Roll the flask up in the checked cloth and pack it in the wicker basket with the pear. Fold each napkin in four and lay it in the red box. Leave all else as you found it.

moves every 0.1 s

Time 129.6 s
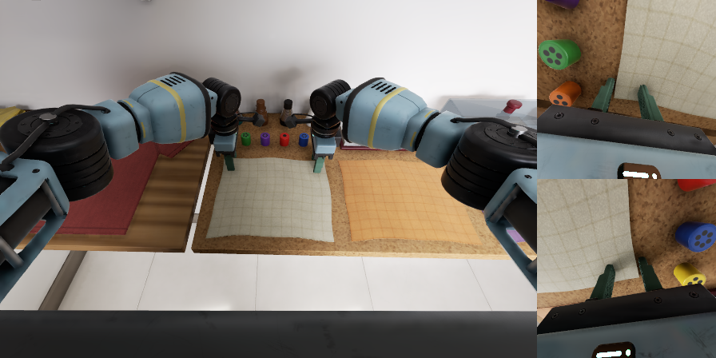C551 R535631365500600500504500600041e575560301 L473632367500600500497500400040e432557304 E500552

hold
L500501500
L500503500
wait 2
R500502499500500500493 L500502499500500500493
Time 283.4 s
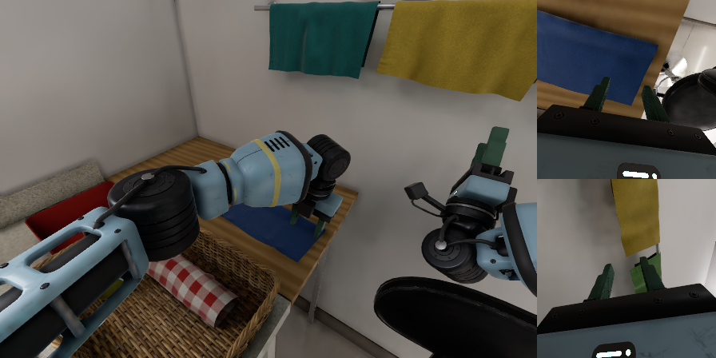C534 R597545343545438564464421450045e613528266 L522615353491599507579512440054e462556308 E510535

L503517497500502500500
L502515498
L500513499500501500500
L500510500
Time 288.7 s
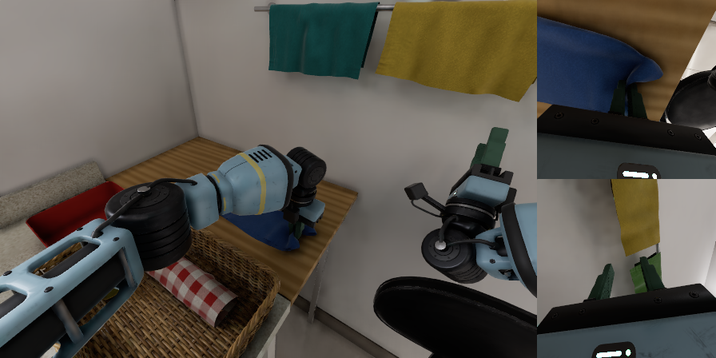C534 R597545344545438564464421450045e613528267 L517624358497600503578504438007e458561309 E510535

hold
hold
hold
L497498502
L496491503501499502500
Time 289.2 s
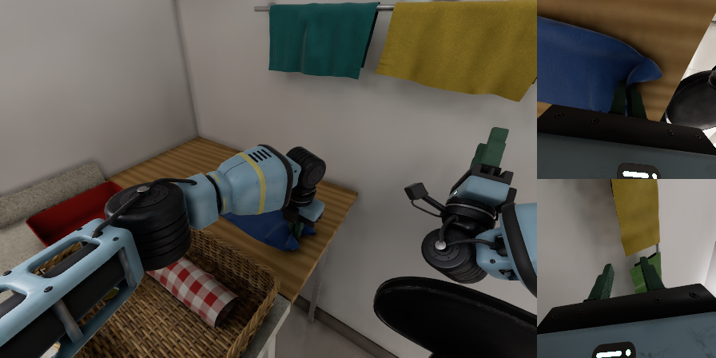C534 R597545344545438564464421450045e613528267 L517624358497600503578504438006e458561309 E510535

L494480504502500503495
L492471505503500503500
L489468507503500504500e495479503
L489467507503500505500e497477502
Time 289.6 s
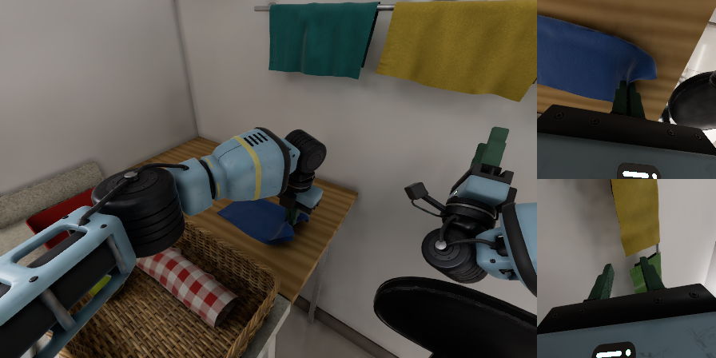C534 R597545343545438564464421450045e613528266 L513613361492599507578510438003e456554310 E510535

L488466508503499505500
L486467508504499505500
L485467508504499505500
L485468507504499506500
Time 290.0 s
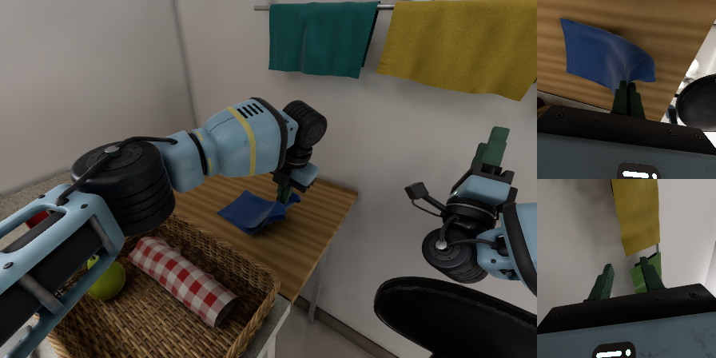C534 R597544343545438564464421450045e613528266 L507597364485598512578520440003e454545310 E510535

L485468507504499506500
L485467507503499505500
L484466506503499504500
L483466505503499505500
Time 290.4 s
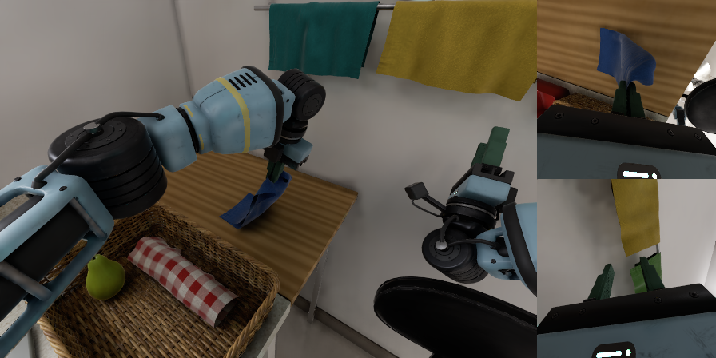C534 R597545343545438564464421450045e613528266 L500583367477596517577529443003e452538310 E510535

L482466503503499505500e493479497
L482466502503499504500e491477497
L481467502503499504500
L480468502503499505500
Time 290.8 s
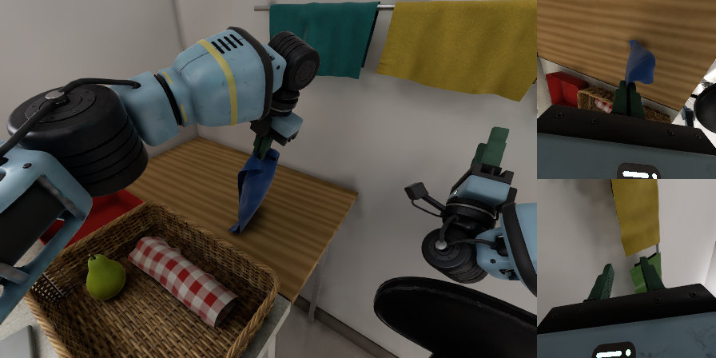C534 R597545343545438564464421450045e613528266 L492568369471593521576536445003e449529309 E510535

L479469502503499505500
L479470502503499504500
L478473501503499504500e488480495
L477475501503500505500e486478494
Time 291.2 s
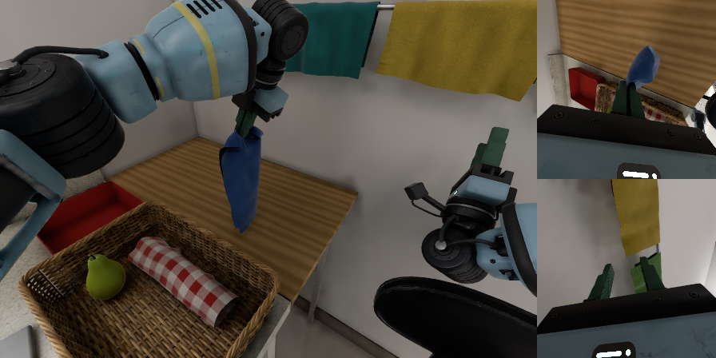C534 R597545343545438564464421450045e613528266 L483555369464590525574544448003e444521307 E510535

L475477501503500505500e484479493
Re499498500 L474480500503500504500e482481493
L472479499503500504500e481478491
L468483498503500505500e478483492
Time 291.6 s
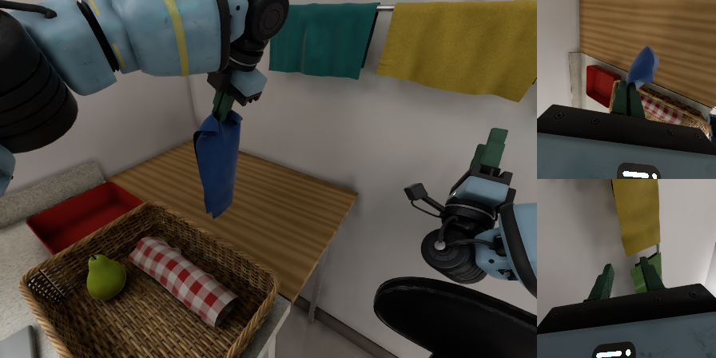C534 R597545343545439565464421450045e612528267 L471546370458586529570551450003e436512304 E510535

L467477497504500505500e475481489
L466482496503500505500e476482488
L464484496503499505500e475485488
L464487495502499504500e472492490
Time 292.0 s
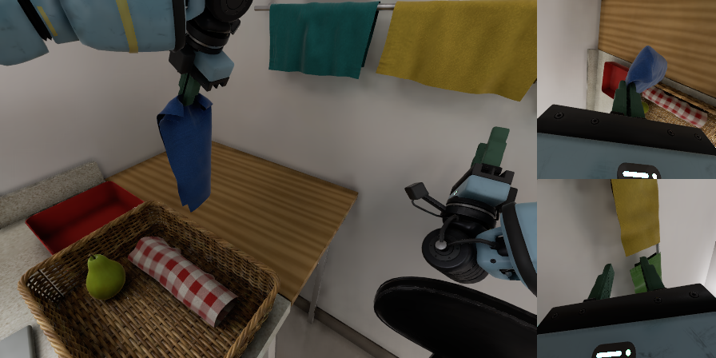C534 R597545343545438564464421450045e612528266 L456537368452581534566559453003e425504299 E510535

L464490495502500503500e470494490
L464493494
L466497494
L467499494
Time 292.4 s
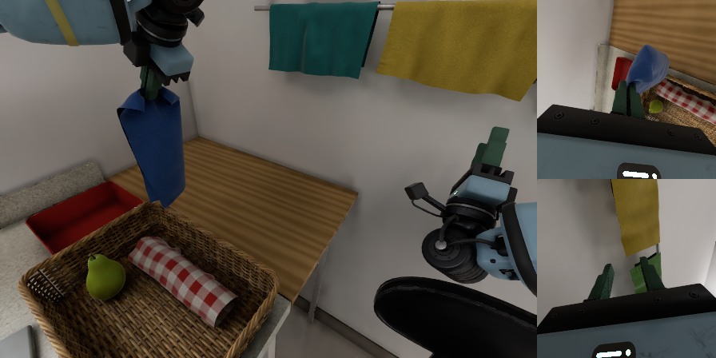C534 R597545343545438564464421450045e612528266 L440534366450579535565561455003e411503295 E510535

L467500494500500501500
L466501493
L466501493e472502486
L465502492
